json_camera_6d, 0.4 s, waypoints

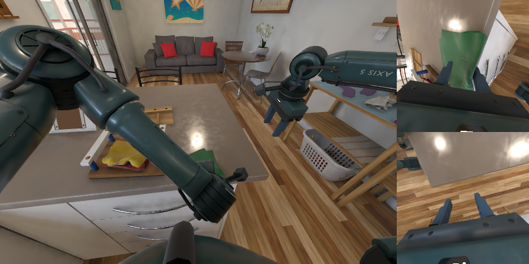R 249 -19 488, -2 67 74, -13 -74 66, 54. L 9 141 455, -8 14 99, 8 99 -13, 47. Base. Head -5 40. Camera 1327, 0 -77 -64
{"right": {"position": [0.249, -0.019, 0.488], "rotation": [-0.991, 0.084, -0.106, -0.133, -0.735, 0.664], "gripper": 0.054}, "left": {"position": [0.009, 0.141, 0.455], "rotation": [0.993, -0.072, 0.091, 0.084, 0.988, -0.131], "gripper": 0.047}, "base": [0.000, 0.000, 0.000], "head": [-0.091, 0.691]}

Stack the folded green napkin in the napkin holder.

{"right": {"position": [0.249, -0.019, 0.488], "rotation": [-0.991, 0.084, -0.106, -0.133, -0.735, 0.665], "gripper": 0.054}, "left": {"position": [0.011, 0.149, 0.447], "rotation": [0.993, -0.075, 0.093, 0.087, 0.988, -0.130], "gripper": 0.011}, "base": [0.000, 0.000, 0.000], "head": [-0.092, 0.691]}
